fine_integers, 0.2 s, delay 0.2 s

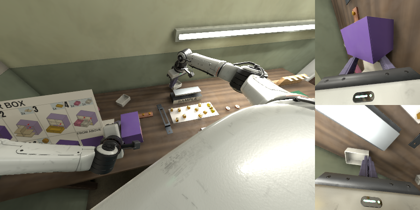R 590 -467 45, 27 0 -96, -3 100 -1, 2. L 454 -27 54, 68 -25 -70, -65 24 -72, 70. Base. Camera 135 -43 552, 54 -36 -76, -55 -84 0
59008,-46655,4540,-507,28664,-69,151,45359,-2660,5421,-14577,20820,-8818,7014,0,0,0

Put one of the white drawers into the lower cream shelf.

56532,-43673,10117,-6326,28669,-189,0,45350,-2661,5416,-14576,20817,-8822,6955,-15,-5,-2
